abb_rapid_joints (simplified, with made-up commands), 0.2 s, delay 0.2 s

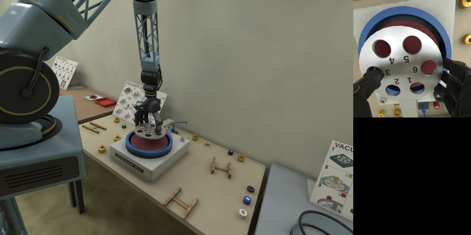R joints -31 39 5 121 -14 20 -58, 519 311 177, 3 -1 -100, -27 96 -2, 116, tips 0 -70 176, 30 67 178, 0 69 178, -30 60 178. Torso joints 647. Base. Camera 162 -456 630, 52 75 -41, 85 -51 13
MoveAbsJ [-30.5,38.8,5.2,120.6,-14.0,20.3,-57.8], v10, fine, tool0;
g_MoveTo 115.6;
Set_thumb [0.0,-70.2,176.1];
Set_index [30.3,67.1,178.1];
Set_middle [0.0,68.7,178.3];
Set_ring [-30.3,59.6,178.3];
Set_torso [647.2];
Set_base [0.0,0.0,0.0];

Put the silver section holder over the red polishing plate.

MoveAbsJ [-31.4,40.1,4.3,120.9,-14.6,18.0,-57.0], v30, fine, tool0;
g_MoveTo 100.7;
Set_thumb [0.0,-43.9,176.1];
Set_index [30.3,52.5,179.0];
Set_middle [0.0,55.2,179.3];
Set_ring [-30.3,44.2,178.1];
